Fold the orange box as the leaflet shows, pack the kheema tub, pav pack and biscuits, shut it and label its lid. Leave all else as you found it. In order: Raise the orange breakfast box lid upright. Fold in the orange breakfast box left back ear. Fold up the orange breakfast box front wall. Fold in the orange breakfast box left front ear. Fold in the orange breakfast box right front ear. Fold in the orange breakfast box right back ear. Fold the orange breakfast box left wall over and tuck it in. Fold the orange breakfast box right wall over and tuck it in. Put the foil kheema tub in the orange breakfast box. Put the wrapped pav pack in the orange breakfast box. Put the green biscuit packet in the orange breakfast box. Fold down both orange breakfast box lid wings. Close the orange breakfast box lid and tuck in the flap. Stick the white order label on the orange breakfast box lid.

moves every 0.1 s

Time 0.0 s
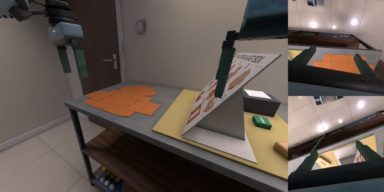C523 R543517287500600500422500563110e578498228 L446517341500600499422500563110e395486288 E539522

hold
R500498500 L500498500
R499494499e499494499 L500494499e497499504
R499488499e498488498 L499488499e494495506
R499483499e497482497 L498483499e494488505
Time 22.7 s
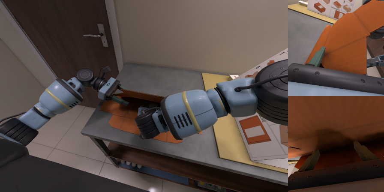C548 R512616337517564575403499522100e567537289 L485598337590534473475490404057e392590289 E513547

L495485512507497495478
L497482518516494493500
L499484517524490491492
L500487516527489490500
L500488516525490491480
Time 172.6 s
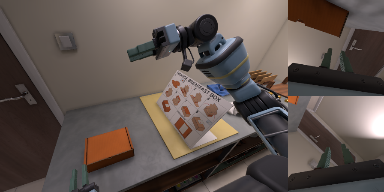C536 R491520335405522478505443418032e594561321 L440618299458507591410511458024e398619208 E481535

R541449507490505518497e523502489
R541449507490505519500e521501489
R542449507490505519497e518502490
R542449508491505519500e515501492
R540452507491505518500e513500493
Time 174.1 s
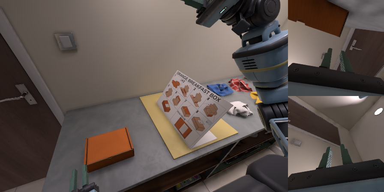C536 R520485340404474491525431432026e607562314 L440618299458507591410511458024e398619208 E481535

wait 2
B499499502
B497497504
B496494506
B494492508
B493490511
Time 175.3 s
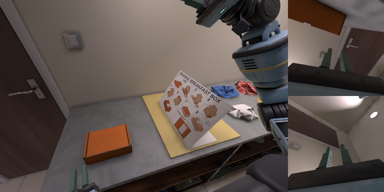C536 R520485340404474491525431432026e607562314 L440618299458506591410511458024e398619208 E481535

B486479522
B484477524
B483475526
B482474528
B481472529
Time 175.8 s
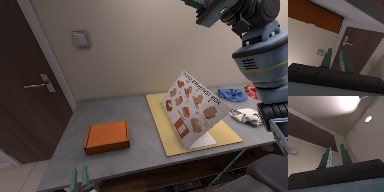C536 R520485340404474491525431432026e607562314 L440618299458506591410511458024e398619208 E481535

B480471530
B480469532
B479468534
B478467535
B477466536
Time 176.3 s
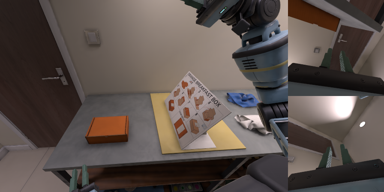C536 R520485340404474491525431432026e607562314 L440618299458507591410511458024e398619208 E481535

B476464536
B475463538
B475462539
B475462540
B474461540
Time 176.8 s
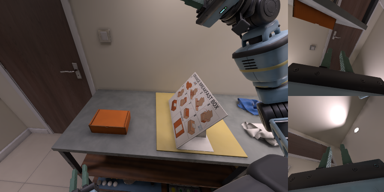C536 R520485340404474491525431432026e607562314 L440618299458506591410511458024e398619208 E481535

B474461541
B474460542
B473459542
B473459542
B473459543
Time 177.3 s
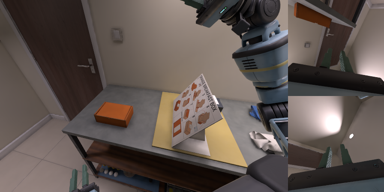C536 R520485340404474491525431432026e607562314 L440618299458506591410511458024e398619208 E481535

B473458543
B472458543
B472459543
B473459543
B473459542
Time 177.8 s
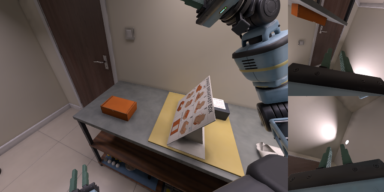C536 R520485340404474491525431432026e607562315 L440618299458506591410511458024e398619208 E481535

B473459542
B474460542
B474461541
B474461540
B475462539
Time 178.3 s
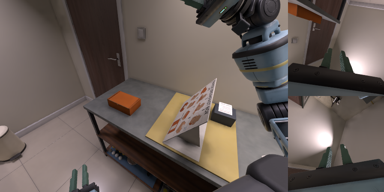C536 R520485340404474491525431432026e607562314 L440618299458507591410511458024e398619208 E481535

B476463538
B476464538
B476465537
B477466535
B478467534
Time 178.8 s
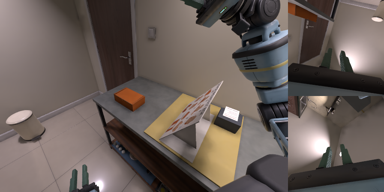C536 R520485340404474491525431432026e607562314 L440618299458506591410511458024e398619208 E481535

B479469533
B480470531
B481471529
B482473528
B483475527
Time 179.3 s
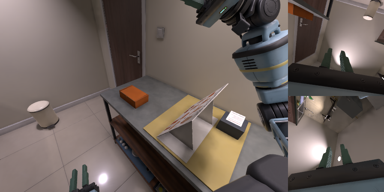C536 R520485340404474491525431432026e607562314 L440618299458506591410511458024e398619208 E481535

B484476525
B485478523
B486480522
B487482520
B488483517
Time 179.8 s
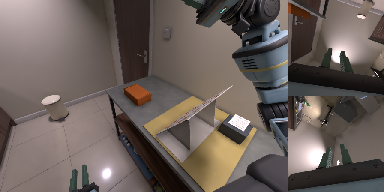C536 R520485340404474491525431432026e607562314 L440618299458506591410511458024e398619208 E481535

B489485515
B491487514
B493489512
B494491509
B495493507
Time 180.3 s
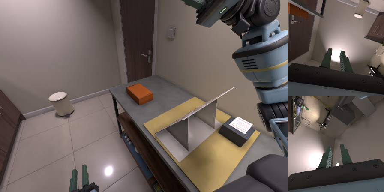C536 R520485340404474491525431432026e607562314 L440618299458507591410511458024e398619208 E481535

B496495505
B498497503
hold
hold
hold
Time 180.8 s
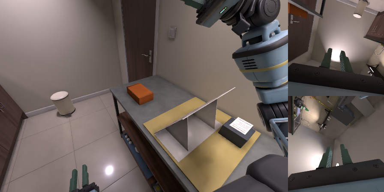C536 R520485340404474491525431432026e607562314 L440618299458507591410511458024e398619208 E481535

hold
hold
hold
hold
R520516507497503500500
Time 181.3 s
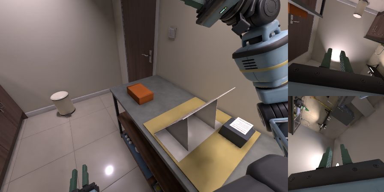C536 R521485340404474491525431432026e607562314 L440618299458507591410511458024e398619208 E481535

R541531513494506500500
R551537515494507500500
R550536514494507500500e527525467
R547536515493507499500e521525469
R547537515493507499500
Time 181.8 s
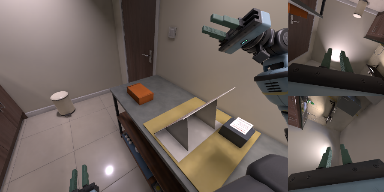C536 R548505348404474508515422439026e622574297 L440618299458507591410511458024e398619208 E481535

R549537515494507500500
R550537516494508500500
R549537516493508500500
R549537516493507500500
R549537516493507500500e503513482
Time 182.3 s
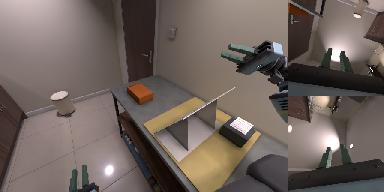C536 R575526357406476525507415448026e627586284 L440618299458507591410511458024e398619208 E481535

R550537516494507500500e504509484
R550538516494507500500
R549538516493508499500
R548537513493508499500
R547538508493508500500
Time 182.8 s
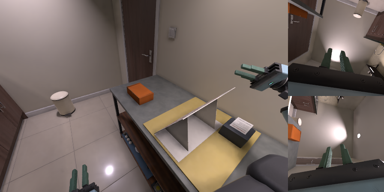C536 R602547364411481541500409458026e629589277 L440618299458507591410511458024e398619208 E481535

R546539504492508500500
R544539499491509500500e505504483
R542539494490511501500e505506477
R540540490490511501500e503508475
R540540486490511501500
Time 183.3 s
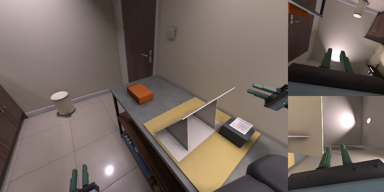C536 R626569362421489560495403475026e630593267 L440619299458506591410511458024e398619208 E481535

R539541484489511500500
R540541483489511500500
R539540483490511501500
R539541483490511501500
R540541483489511501500
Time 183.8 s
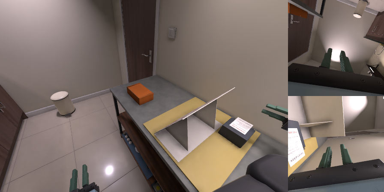C536 R648592352435502576493400496026e631597255 L440619299458507591410511458024e398619208 E481535

R540541483489511501500
R537539484490511500500
R523524490494507500500
hold
R500500500
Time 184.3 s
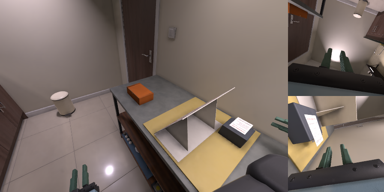C536 R661605346445510583495401509026e632596252 L440619299458507591410511458024e398619208 E481535

hold
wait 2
R500500501
R501500502
hold
hold
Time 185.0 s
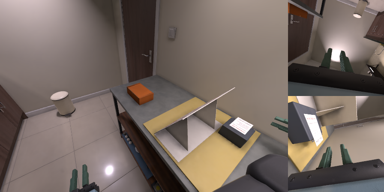C536 R661605347445510583494401509026e632596252 L440619299458507591410511458024e398619208 E481535

hold
R498515499500501500500e498504498
R497531499500502500503e494509499
R497538499500502500500e492512502
R496535501500502500500
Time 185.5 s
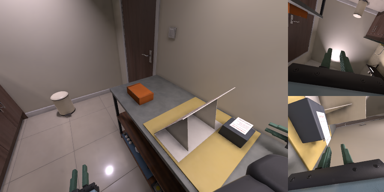C536 R659617346447510584495401509029e630599252 L440618299458507591410511458024e398619208 E481535

R494527505
R492516510500501500500
R491509514
R489504516500500500497
R489501518
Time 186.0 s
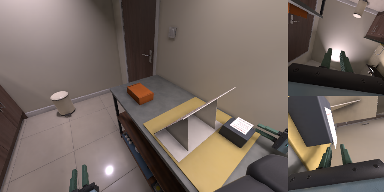C536 R654624353448510585495401509026e626602256 L440618299458507591410511458024e398619208 E481535

R490500517500500500494
R494498511
R498496504500500500494
R500497499
hold
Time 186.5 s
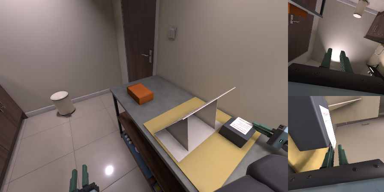C536 R652623357448510585495401509014e626603259 L440618299458507591410511458024e398619208 E481535

hold
R500500501500500500495
hold
R500499500500500499497
hold
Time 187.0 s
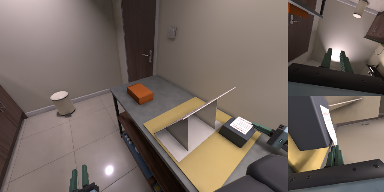C536 R652622357448511585494401509000e626603259 L440618299458507591410511458024e398619208 E481535

hold
R500501500
hold
hold
hold
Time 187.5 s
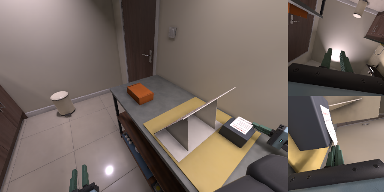C536 R652623357448511585494401509000e626603258 L440618299458507591410511458024e398619208 E481535

R501488497
R503476493
R507468488
R506465486500500501500
R495464486499496502500e509490481
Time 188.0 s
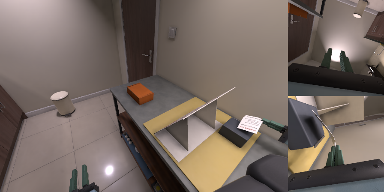C536 R654608351448511585495401509000e628601252 L440618299458506591410511458024e398619208 E481535

R480464486498492502500
R466462486498488503500
R457463485498486505500
R453463482498485505500
R454463478498486504500
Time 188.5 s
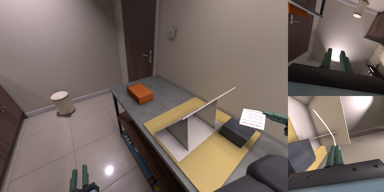C536 R634588343429510570499401513000e631598243 L440618299458507591410511458024e398619208 E481535

R456463473498488504500e501498482
R457462469499489504500e499499479
R458462466500490504500e498500480
R458463465500490504500
R458463465499490504500
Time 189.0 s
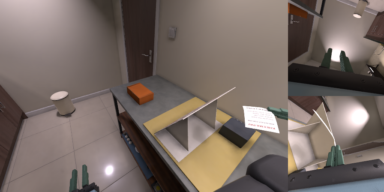C536 R610567325417506555503401515000e630597233 L440618299458507591410511458024e398619208 E481535

R462465467499491504500
R477478480500494502500
R492492493
hold
hold
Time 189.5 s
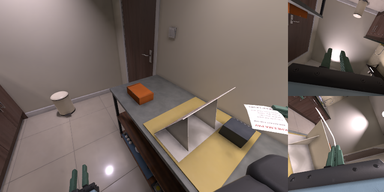C536 R602559318413504549504401516000e630597230 L440618299458507591410511458024e398619208 E481535

hold
hold
hold
B502502498
B503504496
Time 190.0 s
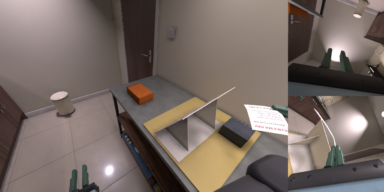C536 R602559318413504549504401516000e630597230 L440618299458506591410510458024e398619207 E481535

B505506495
B507508493
B508510491
B510512489
B512514487
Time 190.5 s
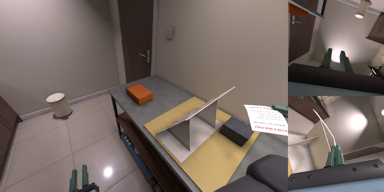C536 R602559318413504549504401516000e630597230 L440618299458506591410510458024e399619207 E481535

B513515485
B514517484
B516519483
B518521481
B520522479
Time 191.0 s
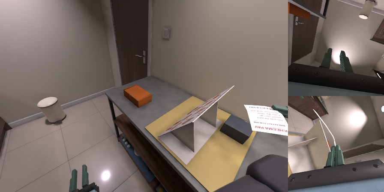C536 R602559318413504549504401516000e631597230 L440618299458506591410511458024e399619206 E481535

B521524477
B522525476
B523527475
B524528473
B526530472
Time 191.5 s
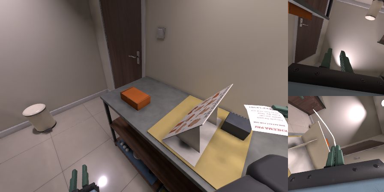C536 R602559318413504549504401516000e632597230 L440618299458506591410511458024e400619206 E481535

B527531471
B528532470
B529533468
B530534467
B531535467
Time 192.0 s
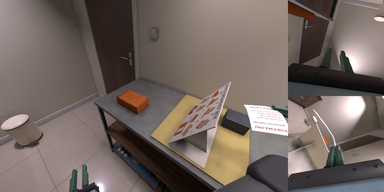C536 R602559318413504549504401516000e632597230 L440618299458507591410511458024e400619206 E481535

B532535467
B532536465
B533537464
B534538464
B534539464
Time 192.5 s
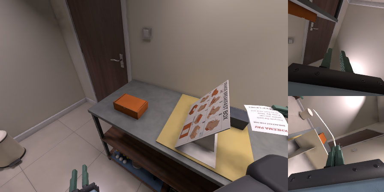C536 R602559318413504549504401516000e632597231 L440618299458506591410511458024e401619205 E481535

B534539464
B534539463
B535539463
B535539463
B535539463
